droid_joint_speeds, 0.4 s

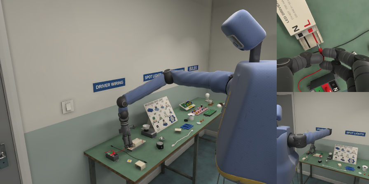R joints 91 33 -113 87 -70 8 7, 808 -226 856, -10 3 -99, -72 69 9, 0, tips 0 -11 159, 15 8 160, -15 3 159. Torso joints 777. Base. Camera 170 916 1584, 41 -88 -22, -91 -42 -2

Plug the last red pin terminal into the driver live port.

[-0.04, 0.06, -0.04, 0.00, 0.08, -0.03, -0.06, 1.00, 0.000, 0.000, 0.000, 0.000, 0.000, 0.000, 0.000, 0.000, 0.000, 0.002, 0.000, 0.000, 0.000]
